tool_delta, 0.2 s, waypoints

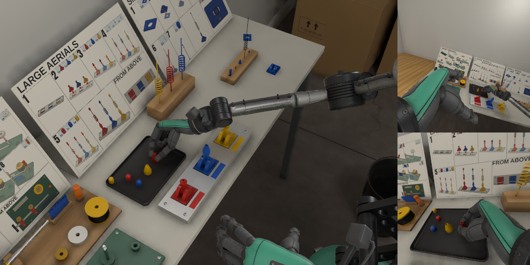R -122 1052 827, -47 70 -53, -75 0 66, 0, tips 15 37 124, 16 60 125, 7 44 70, -10 40 62, -21 40 56. L 99 710 403, -4 57 82, 98 17 -6, 96, tips 15 12 123, 21 -106 124, 4 -106 125, -13 -107 122, -28 -104 102. Base. Camera 1081, 0 76 65, 100 0 0

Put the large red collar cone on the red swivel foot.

R514496488500500500500t501514495i502487495m500500497r500500497l501501498 L500500500 B500500500
